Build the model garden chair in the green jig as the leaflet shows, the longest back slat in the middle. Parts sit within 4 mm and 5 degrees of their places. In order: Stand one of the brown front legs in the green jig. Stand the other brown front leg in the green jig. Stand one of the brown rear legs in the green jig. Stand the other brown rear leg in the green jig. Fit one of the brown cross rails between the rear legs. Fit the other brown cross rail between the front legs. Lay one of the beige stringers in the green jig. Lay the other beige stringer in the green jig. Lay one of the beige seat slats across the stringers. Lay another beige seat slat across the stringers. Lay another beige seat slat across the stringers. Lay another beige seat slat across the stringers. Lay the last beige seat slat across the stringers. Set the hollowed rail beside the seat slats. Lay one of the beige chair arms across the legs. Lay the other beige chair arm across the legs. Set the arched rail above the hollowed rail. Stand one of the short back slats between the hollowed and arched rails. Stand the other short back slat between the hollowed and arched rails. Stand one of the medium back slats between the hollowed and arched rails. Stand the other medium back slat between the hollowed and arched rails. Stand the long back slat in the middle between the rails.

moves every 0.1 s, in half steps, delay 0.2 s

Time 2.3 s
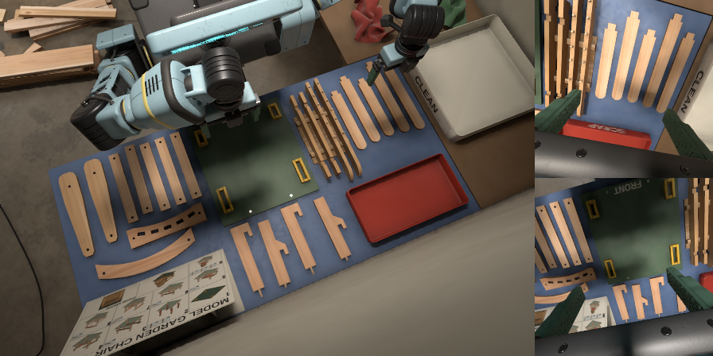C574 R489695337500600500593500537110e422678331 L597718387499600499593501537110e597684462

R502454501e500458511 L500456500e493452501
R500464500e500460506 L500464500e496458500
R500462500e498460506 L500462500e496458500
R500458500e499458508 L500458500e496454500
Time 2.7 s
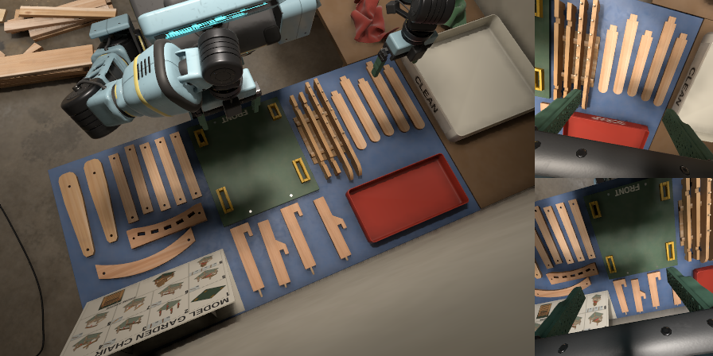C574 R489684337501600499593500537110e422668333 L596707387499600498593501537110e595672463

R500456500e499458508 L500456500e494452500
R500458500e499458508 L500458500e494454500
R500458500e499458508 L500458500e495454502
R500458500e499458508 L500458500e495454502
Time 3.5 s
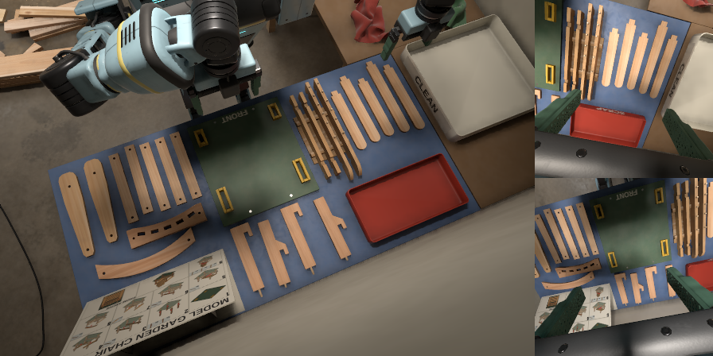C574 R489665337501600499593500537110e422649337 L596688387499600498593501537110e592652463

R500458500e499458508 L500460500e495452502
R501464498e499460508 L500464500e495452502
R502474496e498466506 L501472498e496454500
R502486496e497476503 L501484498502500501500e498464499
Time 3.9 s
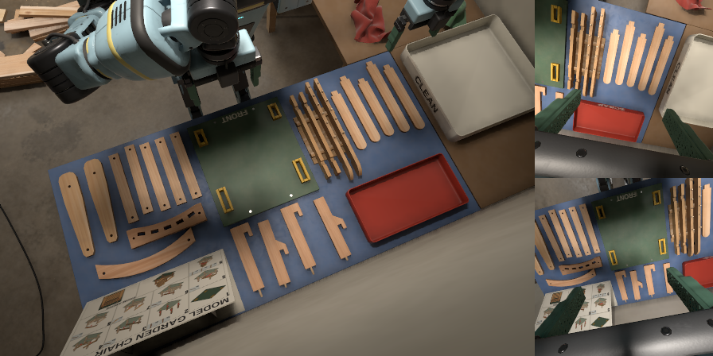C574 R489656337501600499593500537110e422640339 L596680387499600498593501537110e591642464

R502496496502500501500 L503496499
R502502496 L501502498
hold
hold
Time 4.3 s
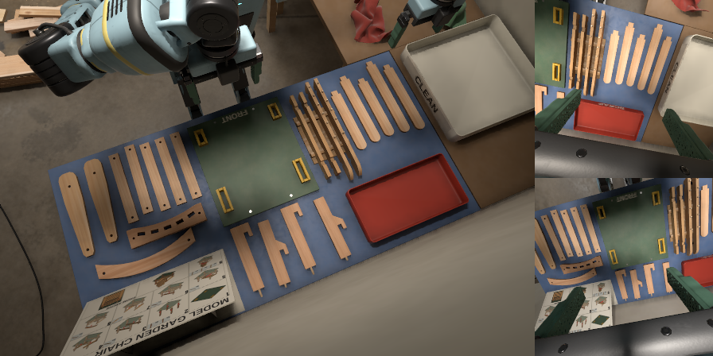C574 R489654336500600500593500537110e421635339 L597677387499600499593501537110e591634463

hold
L500498500
E500507
E500517
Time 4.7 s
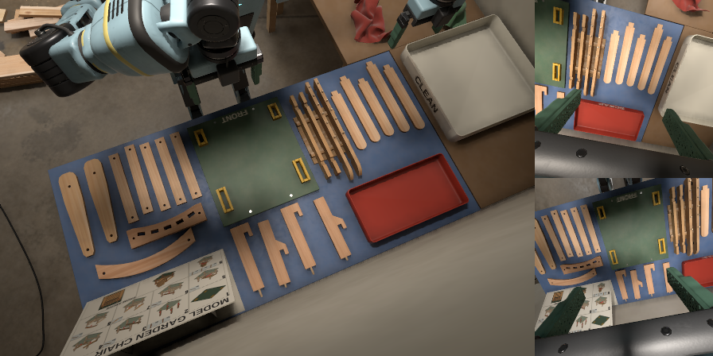C574 R489654336500600500593500537110e421635339 L597677387499600499593501537110e591634463

E500521
hold
hold
hold
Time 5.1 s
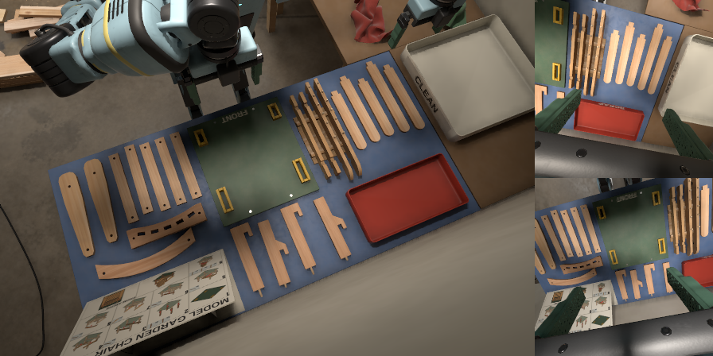C574 R489654336500600500593500537110e421635339 L597677387499600499593501537110e591634463

hold
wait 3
L518518499497500486460
L538538496493502469460
L559556498491506453460
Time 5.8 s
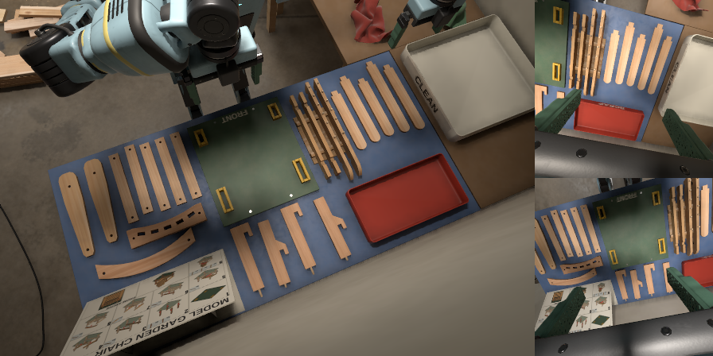C574 R489654336500600500593500537110e421635339 L597677387499600499593501537110e591634463

L574566500487510443460
L576566499483518441500
L571562495483526441500
L560554486484532444500
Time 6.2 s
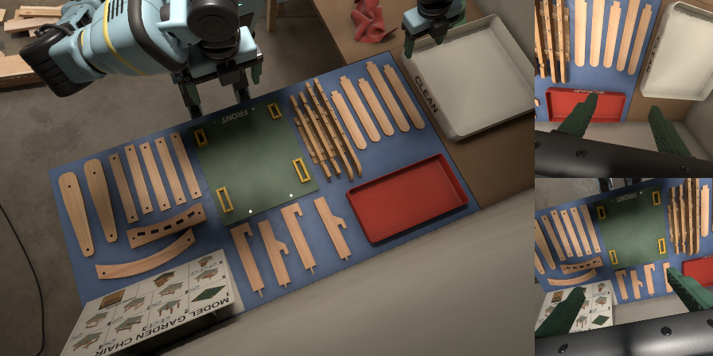C574 R489654336500600500593500537110e421635339 L609689386531595492590474534061e593639468

L547546476485536448500
R500500500 L533536466486542451500
L524526458487546452500
L511514453486548455500
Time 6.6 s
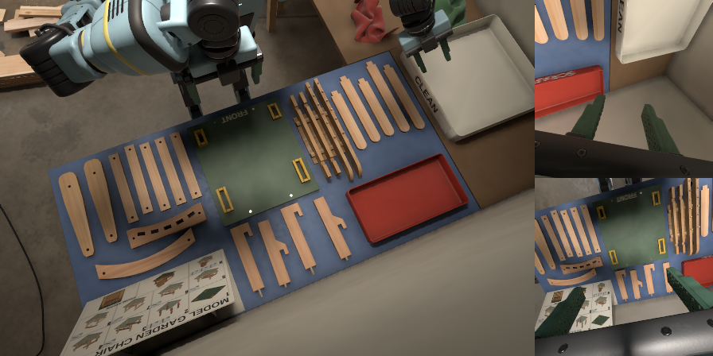C574 R489654336500600500593500537110e421635339 L622701383562572470578442521050e598652476

L497506449487552458500
L485500453489556463500
L479498461491560468500
L475502472497562475500
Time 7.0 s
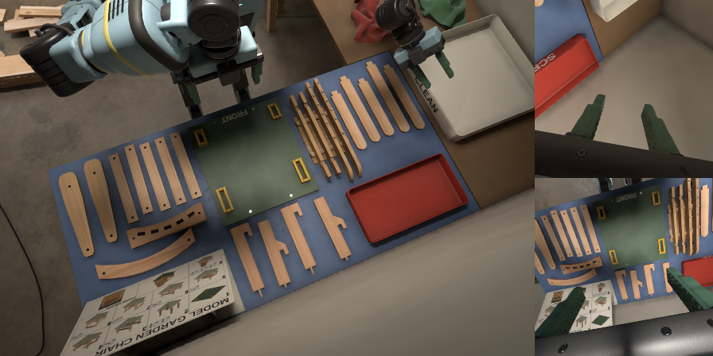C574 R489654336500600500593500537110e421635339 L625705373565545439558419503050e600662481

L470512483504564480500
L466522488509566482500
L464532492512566486500
L463538485509564484500
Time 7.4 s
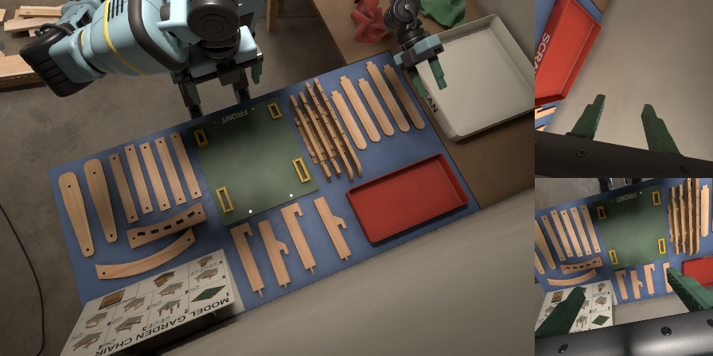C574 R489654336500600500593500537110e421635339 L619705366538532413538409482050e597660486

L459542473503564482500
L456544460498564480500
L454546453492562477500
L449548445487560473500
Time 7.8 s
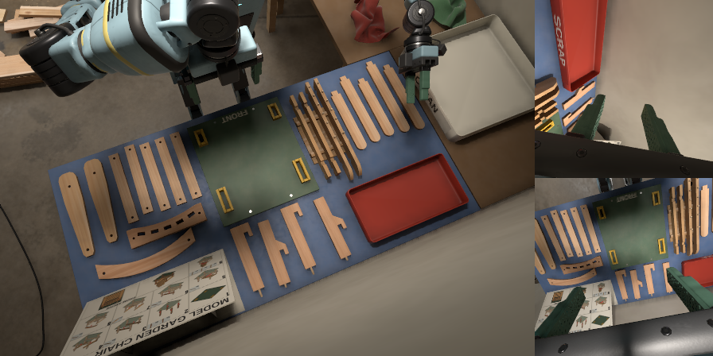C574 R489654336500600500593500537110e421635339 L611713363497535406511407465050e599669486

L446550437488556471500
L446548430496546468500
L447546429506538466500
L446546422513530464500
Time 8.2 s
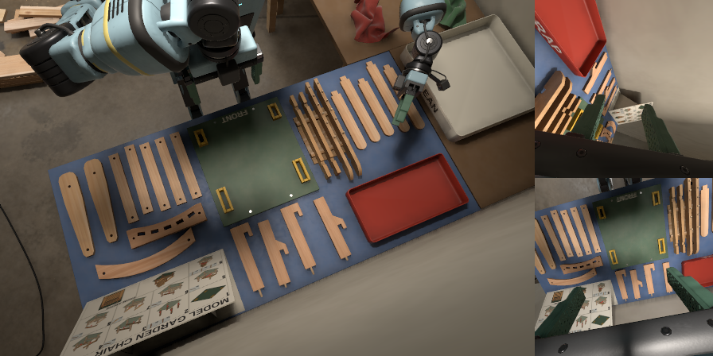C574 R489654336500600500593500537110e421635339 L600724351462532413478406475050e605691472

L445546413519524460500
L445544408522518457500
L447544409525512456500
L445546413525508454500
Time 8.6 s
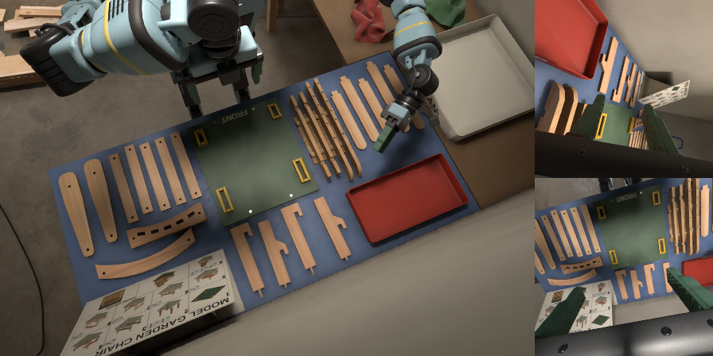C574 R489654336500600500593500537110e421635339 L587734333453551428447418477050e605704450

L442548416526506452500e464482373
L441554422527502450500
L440562430526498448500
L440572441522496446500
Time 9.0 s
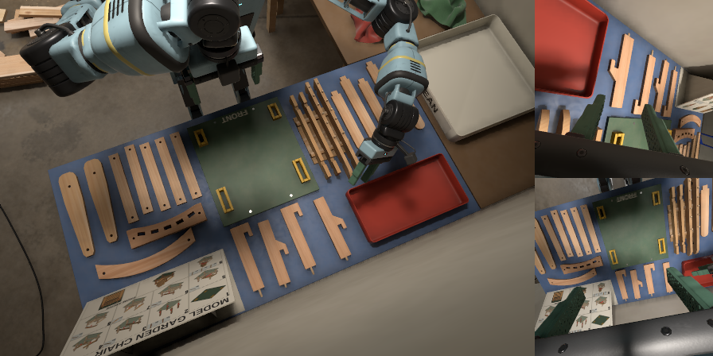C574 R489654336500600500593500537110e421635339 L575745314469577443421446470050e599703422

L443576450518496445500
L456570469514496456500
L476560486506498474500
L493544497503498488500
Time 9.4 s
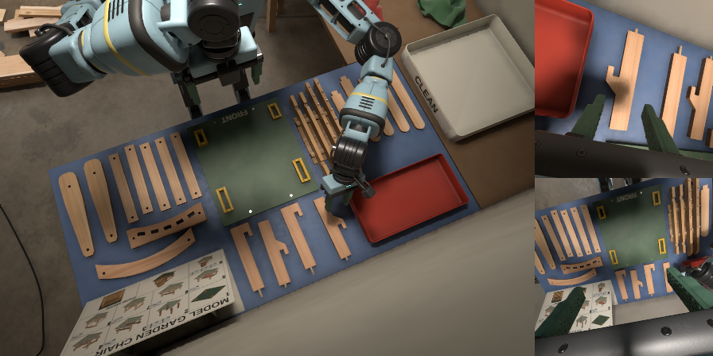C574 R489654336500600500593500537110e421635339 L561760300505591458408488463050e582702396

hold
L499504502500500500500
hold
hold
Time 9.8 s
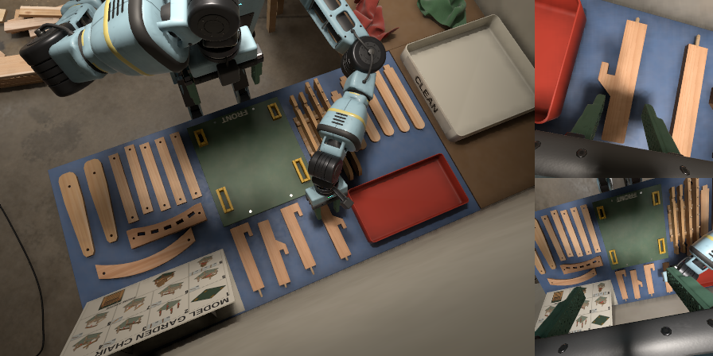C574 R489654336500600500593500537110e421635339 L558769298517591461408501461050e575705391

L500502500
L502504501
L500516504
L501528507
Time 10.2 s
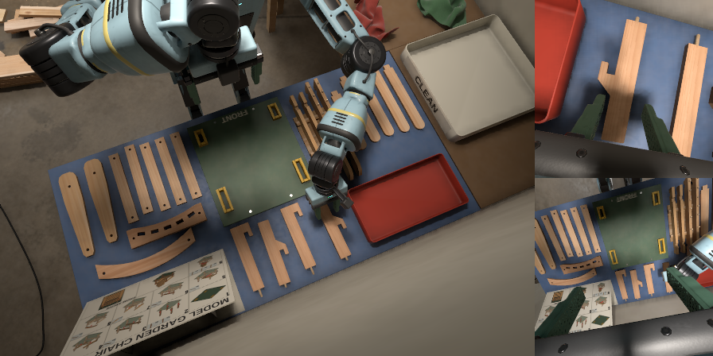C574 R489654336500600500593500537110e421635339 L558769298517591461408500461050e575705391

L501532507501500503500
L501530503
L500528500
L500522500
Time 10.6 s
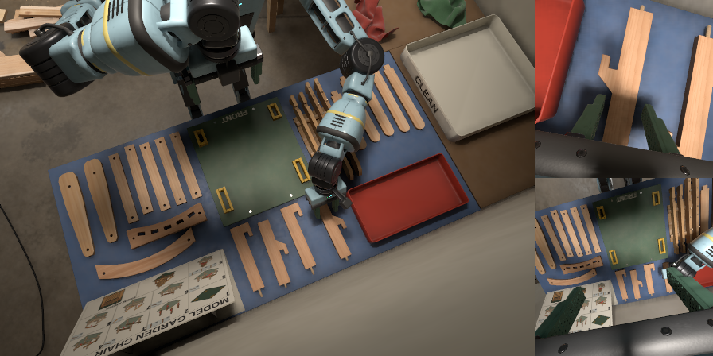C574 R489654336500600500593500537110e421635339 L558774299516591461408500461050e575707392

L499512502
L499504502500500500460
L500500500500500500460
L500500500500500500460
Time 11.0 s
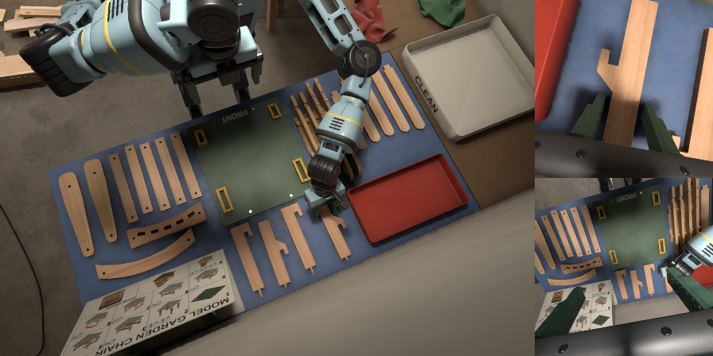C574 R489654336500600500593500537110e421635339 L558778300516591461408499461049e574710392

L500500500500500500490
L500496500500500500490
L500476500500500500490
R501504503501498498460 L498450506499504502500
R504524510500494496460e485504494 L492432525500518511500
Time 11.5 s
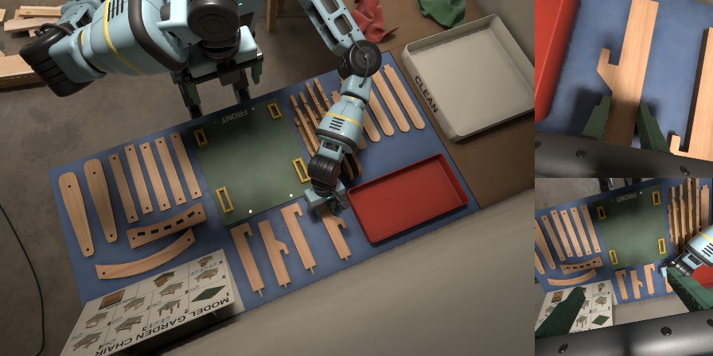C574 R489654336500600500593500537110e421635339 L558778300516591461408499461035e574710392

R510548517500488489460e475518483 L487428547501532520500
R518566525501472477471e464540468 L481438561498546525500
R524578531501458466500e453562457 L479452573497556529500
R525580534501452461500e451574456 L481462579496558531500
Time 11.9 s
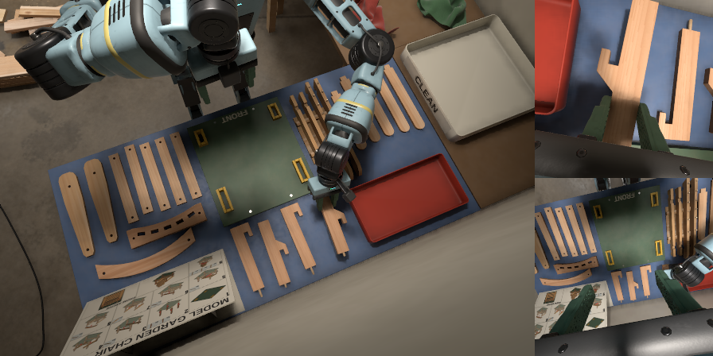C574 R490659338504600500591496541074e418637337 L557765305504591460404492473035e583704398

R526580537501450460500e454582459 L483468584493558532500
R527578539500448459500e462586465 L485474589490558530500e526506547
R527576544499448461500e468588472 L487476590488558530500e530512575
R527576546500448459500 L486478592485558531500e524516573
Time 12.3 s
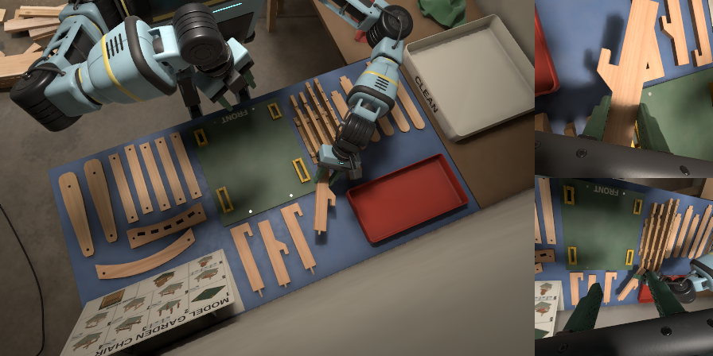C574 R496677345531595506567474569060e409652329 L553756322467587462406471516035e596703416

R527582546500450459500 L486484596484558533500
R525576545497452460500 L485474593483556532500
R519576543499458465500 L480476596483556532500
R514564534501472477500 L473470593481556535500
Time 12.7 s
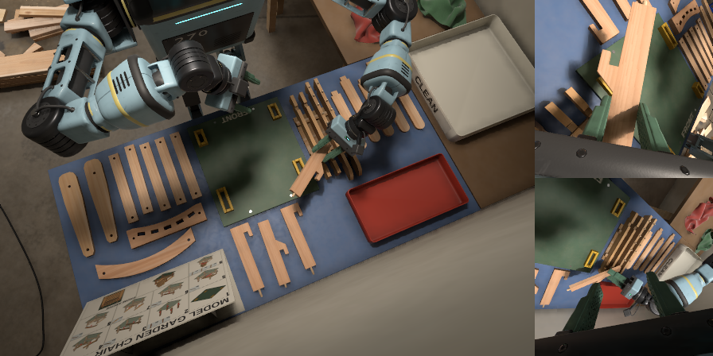C574 R502694355553582521525461589060e403673323 L550750342436572475430457557035e601705431

R510548523501486487500 L465466590481554535500
R505524513 L456460586481548535500
R500508504 L450454579483542532500
L454458559489528521500
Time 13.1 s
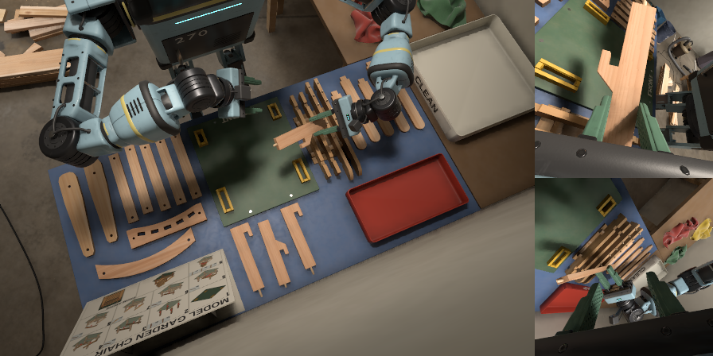C574 R506708363562571534497460591060e401689323 L545744362414552497470455584035e602709440

L463470537495514511500
L480484518
hold
hold
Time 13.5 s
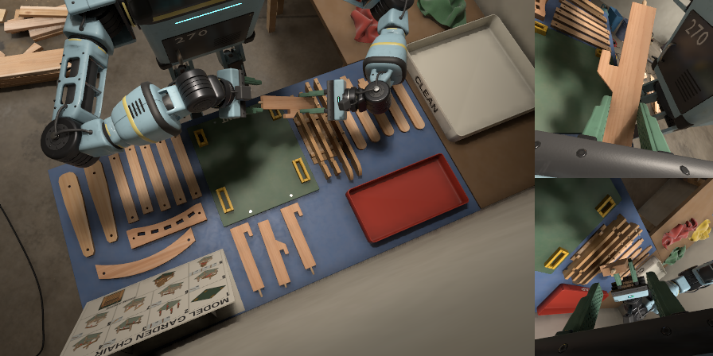C574 R506709364562571534496460591060e401690323 L535735376408538513496460592035e602710444

hold
R505516504500502496500
R509532510499504491500
R514536512499504491500e499522502
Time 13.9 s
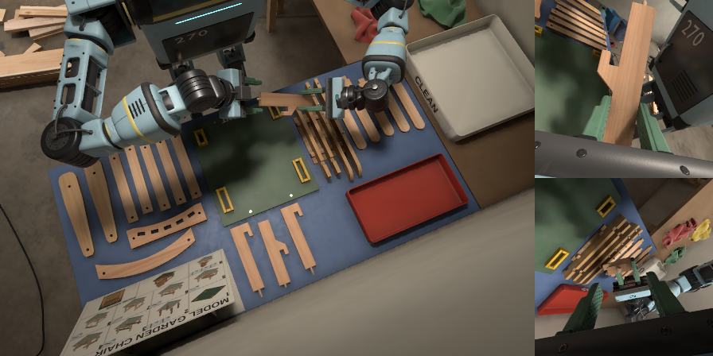C574 R506710364562571534496460591060e401690323 L535735376408537513497460592035e602710444

R519532512500504494500
R521528513
R521524511
R513514505
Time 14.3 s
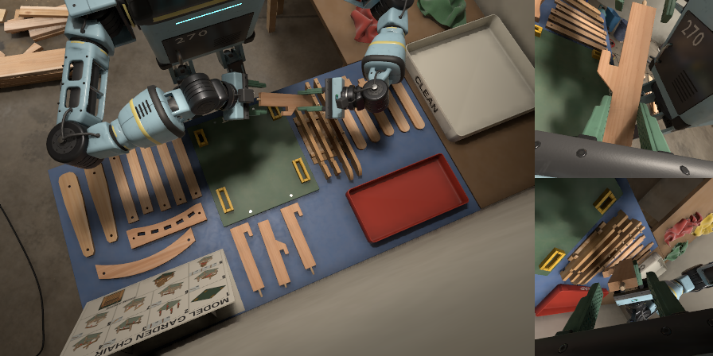C574 R509717366567567532497460592060e401695324 L535735376408537513497460592035e602710444

hold
R500500500
R500500500498500499460
R500500500498500499460
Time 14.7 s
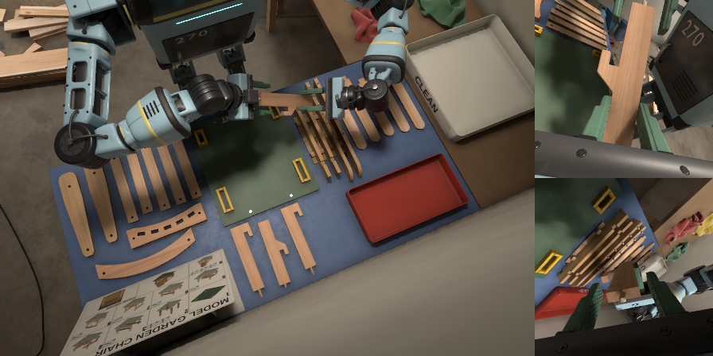C574 R512720367567567532497460592060e404697324 L535735376408537513497460592035e602710444

R500500500500500500460
R500500500500500500463
hold
hold
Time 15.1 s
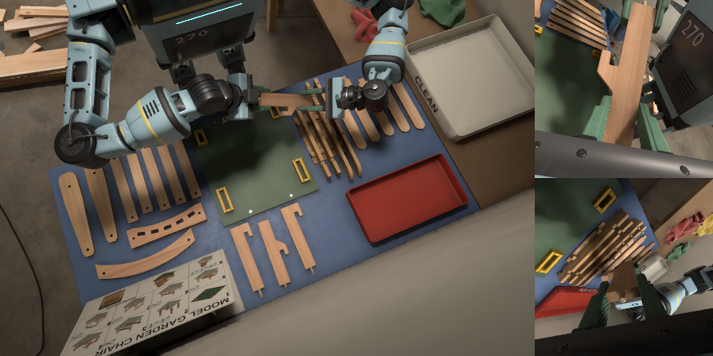C574 R512720367567567531497461592035e404697324 L535735376408537513497460592035e602710444

hold
hold
L500500500500500500525
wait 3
L507494499
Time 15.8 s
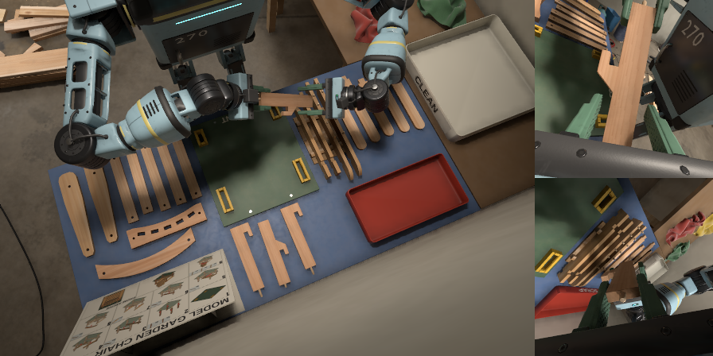C574 R512720367567567531497461592035e404697324 L535735376408537513497460592057e602710444

L522484494e505486498
R505500504505506504500 L533478492
R511500511511514511500 L541480495502498501500
R515502515517526518500 L546492510504492502500
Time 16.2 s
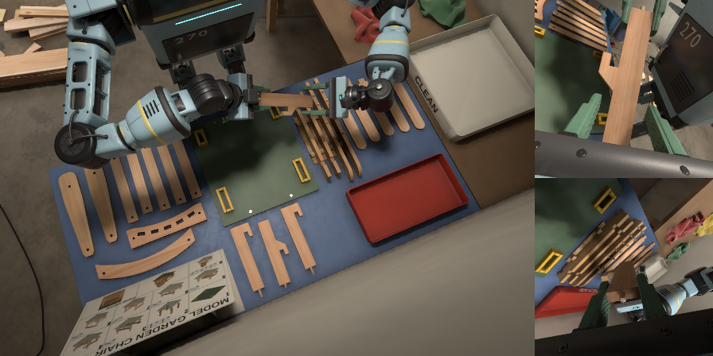C574 R512720367567567531497460592035e404697324 L538732375408537513497460592060e603708444

R515506517521538524500 L545514532504488502500
R511506515525546528500 L544528551506486502500
R510504513527548528500 L547530558507484503500
R508506512527550528500 L543526554507486503500
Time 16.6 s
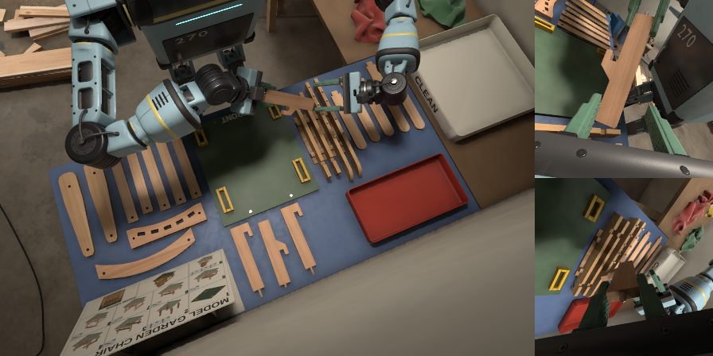C574 R515721371563573526525449583035e411695323 L548733379407536508491458590060e604705450

R505506515528552527500 L530522543504492502500
R504504517526554526500 L517516527502496501500
R504500517524554525500 L506508511
R504498517524554525500
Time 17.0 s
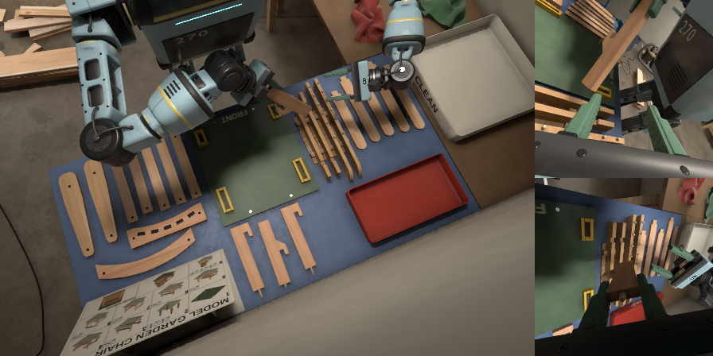C574 R516722373557580520559444558035e420693324 L555738389406534501484454588060e605700463

R504498517525556523500e539480510
R505498515523556522500
R505496515521556522500
R504496517519558521500
